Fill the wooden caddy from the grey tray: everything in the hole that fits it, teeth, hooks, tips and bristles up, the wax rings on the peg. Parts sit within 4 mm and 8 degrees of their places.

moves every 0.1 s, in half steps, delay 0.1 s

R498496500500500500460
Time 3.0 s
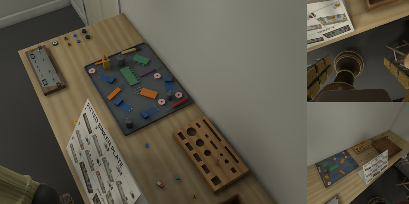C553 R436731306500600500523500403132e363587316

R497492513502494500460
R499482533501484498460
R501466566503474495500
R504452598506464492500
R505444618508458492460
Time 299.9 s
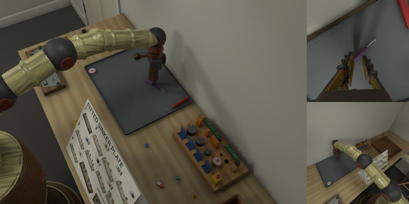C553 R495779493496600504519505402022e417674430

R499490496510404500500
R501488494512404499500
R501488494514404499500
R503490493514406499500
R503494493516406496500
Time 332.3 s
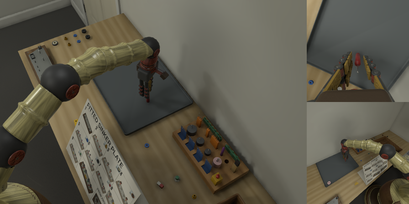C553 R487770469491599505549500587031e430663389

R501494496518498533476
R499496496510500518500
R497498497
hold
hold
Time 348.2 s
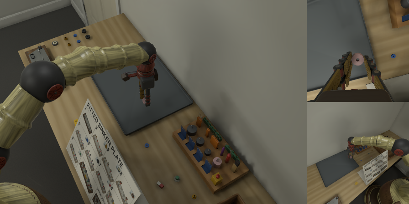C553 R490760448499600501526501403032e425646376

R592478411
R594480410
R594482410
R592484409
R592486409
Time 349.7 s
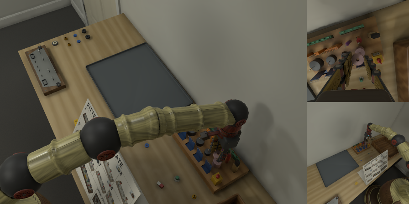C553 R558760384499600500527501404032e461667348

R498500499500498498500
hold
hold
hold
hold
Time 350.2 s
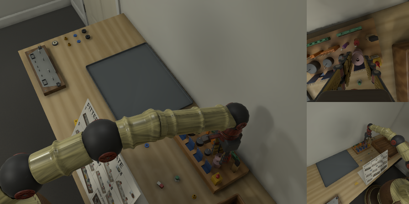C553 R559762384500600500528500404032e462668348

hold
R495496497
hold
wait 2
R496502499
R494508499
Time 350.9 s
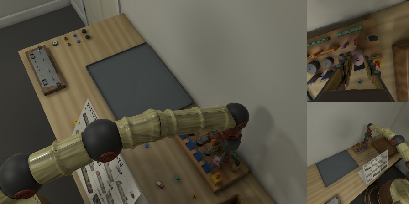C553 R559762384500600500528500404032e462668348

R496512499
R497510497
R498508499
hold
hold
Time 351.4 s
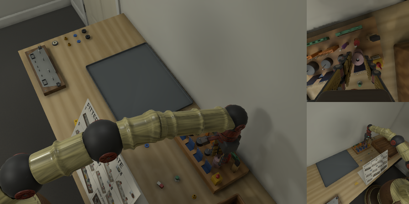C553 R559765384500600500528500404032e462669348

hold
R498502499500500500500
R498510499
R498516499
R498514499500500500510
hold
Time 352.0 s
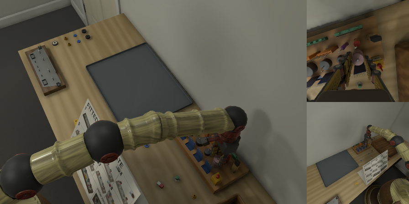C553 R559767384500600500528500404032e462671349

hold
hold
hold
hold
hold
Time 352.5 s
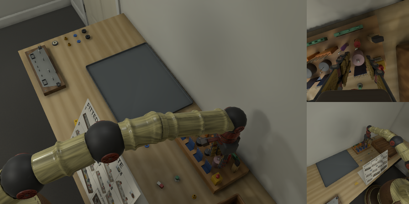C553 R559768384500600499528500404042e463671349

hold
hold
R497484497
R495466495
R488434493
R476410485
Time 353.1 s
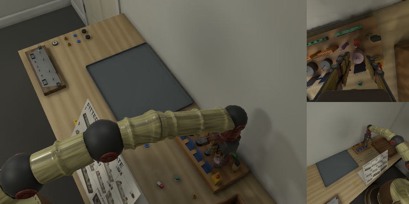C553 R558764384500600499528500404042e462669348

R459394475
R445396466
R438412461
R440434463
R454466472500500502500
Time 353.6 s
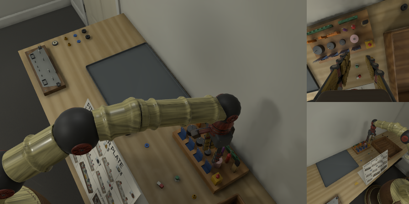C553 R546741377501600500528500404042e450648343

R471488482
R488500491
R495500495
hold
hold
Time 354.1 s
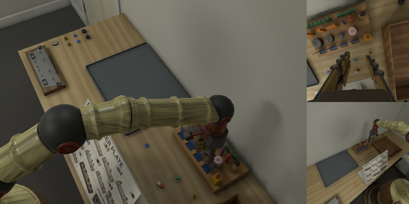C553 R541739374500600500528500404042e445641340

R497494497
hold
hold
R499496496
hold
hold
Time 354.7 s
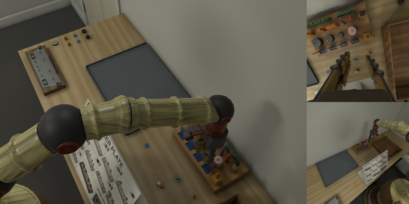C553 R541738374500600500528500404042e445641340

hold
hold
hold
hold
hold
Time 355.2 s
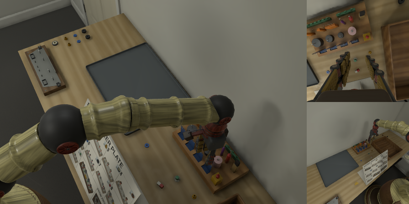C553 R541738374500600500528500404042e445641340

hold
hold
hold
hold
hold
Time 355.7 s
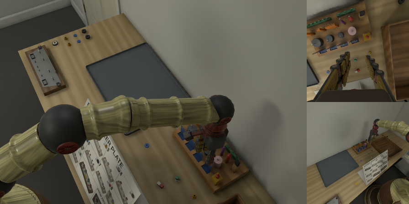C553 R541738374500600500528500404042e445641340

done
